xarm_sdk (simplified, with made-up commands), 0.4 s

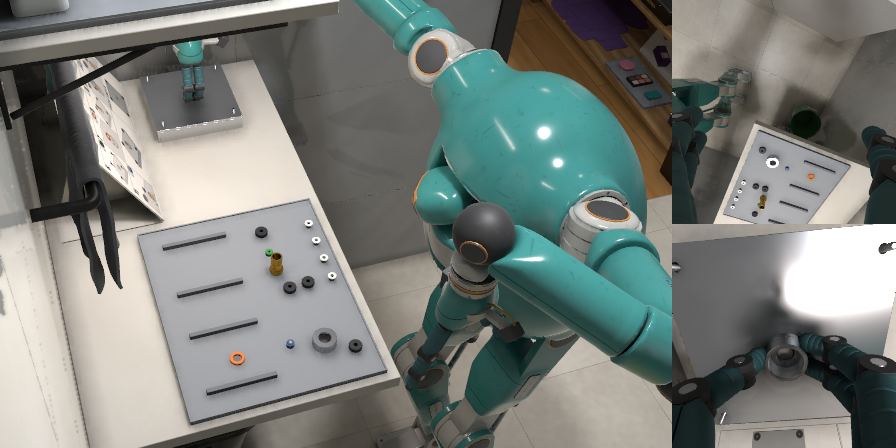R 393 -629 53, 2 0 -100, 12 99 1, 25, tips 0 -21 145, 12 20 146, -12 21 147. L 340 319 319, -1 0 -100, 96 26 -1, 126, tips 0 75 145, 12 -74 147, -12 -74 147. Base. Camera 849 885 1350, -33 -59 -74, -90 42 6
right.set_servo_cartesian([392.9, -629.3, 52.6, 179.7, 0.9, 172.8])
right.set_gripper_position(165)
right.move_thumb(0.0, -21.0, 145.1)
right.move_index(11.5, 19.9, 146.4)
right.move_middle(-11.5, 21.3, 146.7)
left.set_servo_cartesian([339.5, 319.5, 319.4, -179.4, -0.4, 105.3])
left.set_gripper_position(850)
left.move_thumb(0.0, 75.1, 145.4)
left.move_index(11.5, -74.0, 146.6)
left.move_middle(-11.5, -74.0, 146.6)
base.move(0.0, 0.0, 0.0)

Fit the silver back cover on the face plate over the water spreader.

right.set_servo_cartesian([392.8, -622.4, 53.7, 179.8, 0.8, 172.9])
right.set_gripper_position(65)
right.move_thumb(0.0, -2.5, 138.1)
right.move_index(11.5, 5.9, 141.4)
right.move_middle(-11.5, 5.4, 141.6)
left.set_servo_cartesian([339.2, 319.8, 319.4, -179.4, -0.4, 105.3])
base.move(-0.2, -0.2, 0.0)
